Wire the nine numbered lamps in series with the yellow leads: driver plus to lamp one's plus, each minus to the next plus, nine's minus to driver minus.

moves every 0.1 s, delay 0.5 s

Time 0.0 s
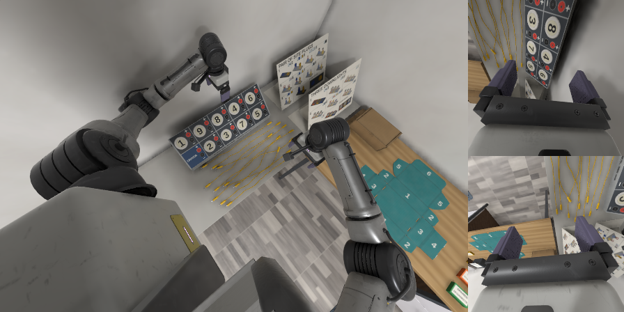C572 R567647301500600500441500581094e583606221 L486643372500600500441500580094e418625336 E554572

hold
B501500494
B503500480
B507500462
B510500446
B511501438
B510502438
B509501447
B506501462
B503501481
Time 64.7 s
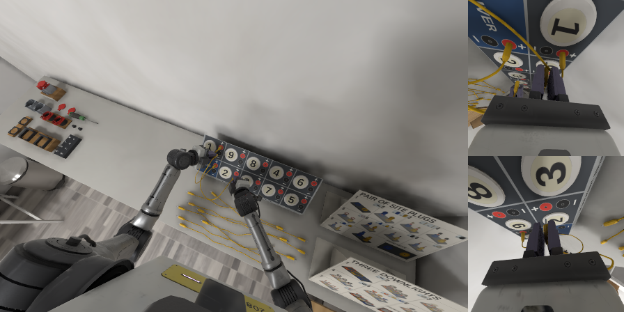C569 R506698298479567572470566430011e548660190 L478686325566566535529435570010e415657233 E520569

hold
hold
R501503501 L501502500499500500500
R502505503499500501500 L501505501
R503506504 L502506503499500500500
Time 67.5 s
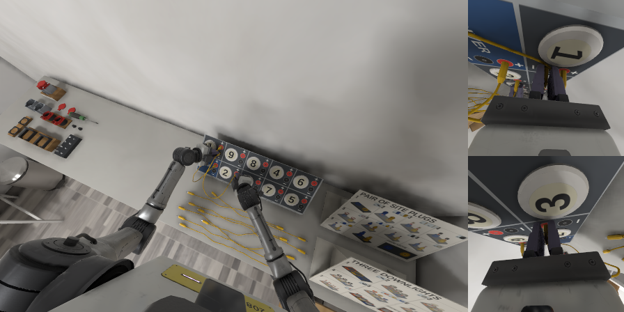C569 R508703303479567571470565430011e549660195 L480691329566567535529435570010e417658238 E520569

hold
R501499500
hold
hold
hold
hold
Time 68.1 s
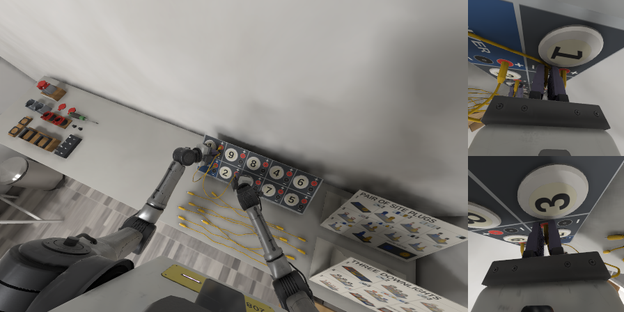C569 R508703302479567571470565430021e549660195 L480692329566567535529435571015e417658238 E520569

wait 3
R501500502
hold
R501500502
hold
hold
R502495496 L500496499
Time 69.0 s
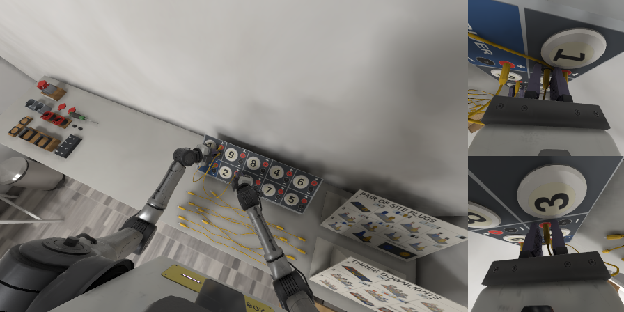C569 R508703302479567571470565430020e549660195 L480692329565567535529435571019e417658238 E520569

R504489490 L498489494e499500493
R506482480498501499500 L494480485500499503500e496500485
R507477473496502497500 L491474478500498506500e494499481
R508474471493503493500 L491472477500496511500e495499482
R509473473491504489500 L491473478500495514500e500500484
R509475474489505487500 L491475478500494517500
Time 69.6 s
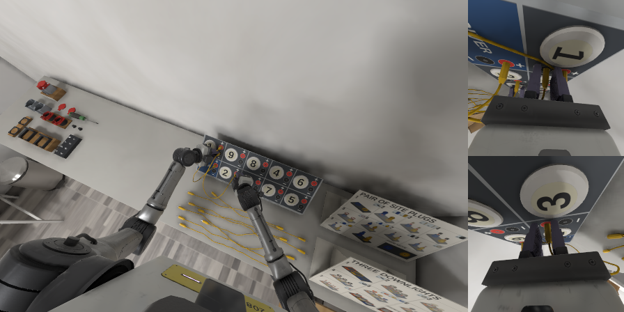C569 R509701301479567571470565430020e550660193 L480690328565567535529435570019e417658236 E520569

R510478473488506486500 L489480477500493518500
R513486474487507485500 L485492477500493519500
R517496475487507485500 L483504476500493519500
R522506475487507485500 L480513476500493519500e501499478
R525512475487506486500 L480517475500493519500e501498476
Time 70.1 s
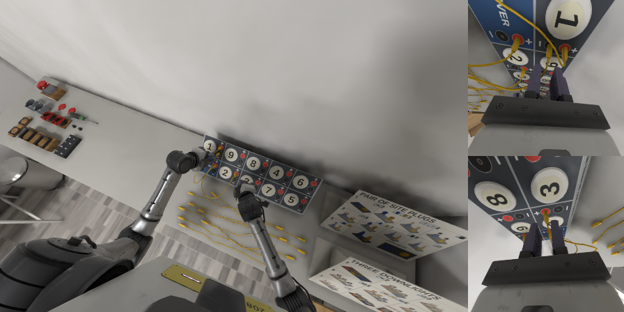C569 R513687285495579561475558423020e549660183 L474676315544580540537443573019e416658227 E520569

R527514476487506486500 L480519474500493519500e500497476
R527515477487506486500 L479519475500493519500e499496477
R526515476487507485500 L479518475500493519500e500496478
R526514476487507485500 L479517476500494519500e500495480
R526514476487506486500 L480518476500494519500
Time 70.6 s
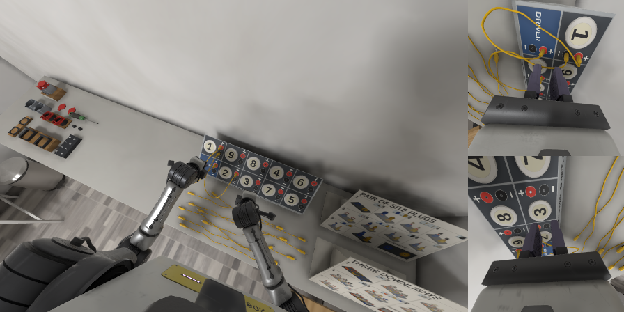C569 R524687272523588541479545413020e546660180 L465679302509589544545457578019e416657218 E520569

R527514476487506486500 L479519476500493519500
R527515476487506486500e498500494 L480521476500493519500
R526516477487506486500e487499491 L480522477500493519500
R525516477487506486500e479498490 L480523478500493519500
R525516477488506486500e477498491 L481523478501493519500
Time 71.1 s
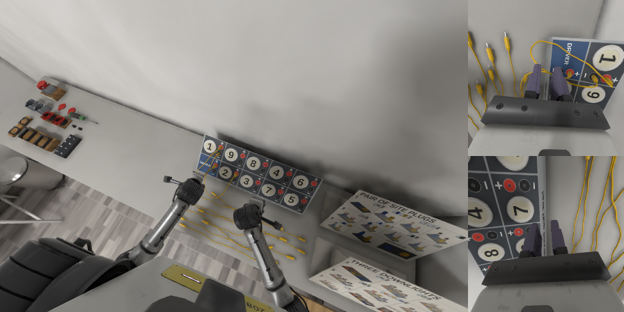C569 R537695260549586516479530407020e548660178 L454689290474586543547473584019e416655206 E520569

R525516477488506486500e478498494 L482523478501493519500
R525516478487506486500e478498498 L483524479500493519500
R522519481487506486500e477498505 L486525485500493518500
R518522485488506486500e478498512 L492527493500493517500
R512523490491505489500e481499516 L501524506500494514500
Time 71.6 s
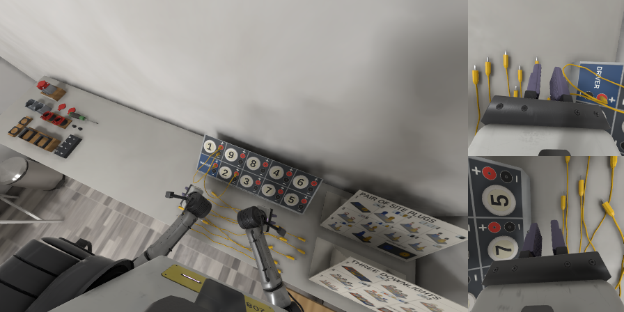C569 R550702249568573493474515405020e542659174 L444699279444573539544486589019e417653200 E520569

R507521495493503492500e490500518 L508520517500496510500
R503516499496502496500e497501513 L510514523500498505500
R502509500 L509510522
R501504500500500500500 L505507514499500500500
R500501499 L502505506
